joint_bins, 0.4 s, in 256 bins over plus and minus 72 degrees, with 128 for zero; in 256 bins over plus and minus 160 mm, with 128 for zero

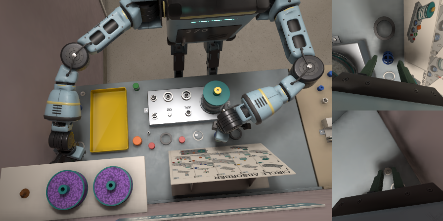R joints 110 58 -116 51 105 -55 11, 576 -618 28, 24 -8 -97, -34 -94 0, 25. L joints 110 11 -104 81 -88 76 -41, 509 22 50, -1 1 -100, 94 -34 -1, 57. Torso joints 457. Base. Camera 736 -205 1133, -31 0 -95, 7 100 -2

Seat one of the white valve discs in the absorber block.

126 127 129 126 129 129 127 57 128 128 128 128 128 128 128 132 128 128 128 128
